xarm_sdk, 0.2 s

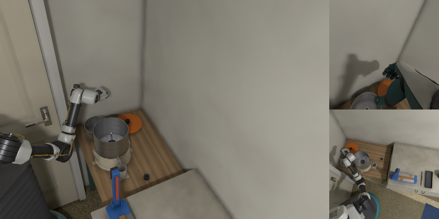R 630 -224 330, 26 35 -90, 96 -17 21, 62, tips 15 8 125, 21 85 126, 4 85 125, -12 86 121, -28 88 109. Base. Camera -449 -924 1390, 72 18 -67, 31 -95 8
arm.set_servo_cartesian([630.0, -224.3, 329.6, 166.7, -22.4, 85.3])
arm.set_gripper_position(553)
arm.move_thumb(15.4, 7.7, 124.7)
arm.move_index(20.9, 85.2, 125.6)
arm.move_middle(3.8, 85.1, 125.0)
arm.move_ring(-12.2, 85.6, 121.5)
arm.move_little(-27.7, 87.6, 109.5)
base.move(0.0, 0.0, 0.0)

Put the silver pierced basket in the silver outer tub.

arm.set_servo_cartesian([627.7, -225.0, 330.5, 166.6, -22.4, 85.2])
arm.set_gripper_position(549)
arm.move_thumb(15.3, 8.5, 124.7)
arm.move_middle(3.8, 85.3, 125.0)
arm.move_ring(-12.2, 85.8, 121.5)
arm.move_little(-27.6, 87.6, 109.5)
base.move(12.0, 5.8, 2.1)
